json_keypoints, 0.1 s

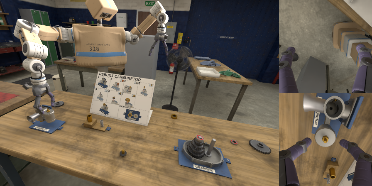R 477 -359 135, 0 0 -100, -91 42 0, 60, tips 0 -38 146, 0 38 146. L 326 391 393, 0 0 -100, 0 -100 0, 126, tips 0 75 146, 0 -74 147. Base. Camera 1206 -118 544, -83 35 -44, 36 93 5
{"right": {"points": [477.8, -358.8, 255.0, 513.5, -375.8, 134.9, 441.2, -342.3, 135.1], "thumb": [0.0, -38.2, 146.3], "index": [0.0, 38.0, 146.4]}, "left": {"points": [326.1, 390.8, 512.7, 325.9, 317.7, 392.7, 325.8, 463.8, 392.6], "thumb": [0.0, 74.5, 146.0], "index": [0.0, -74.1, 146.5]}, "base": [0.0, 0.0, 0.000]}

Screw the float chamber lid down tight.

{"right": {"points": [477.8, -358.8, 240.7, 517.0, -355.8, 120.5, 437.7, -362.8, 120.8], "thumb": [0.0, -39.3, 145.8], "index": [0.0, 38.4, 146.4]}, "left": {"points": [326.2, 390.8, 512.4, 326.1, 317.7, 392.5, 326.0, 463.8, 392.4]}}
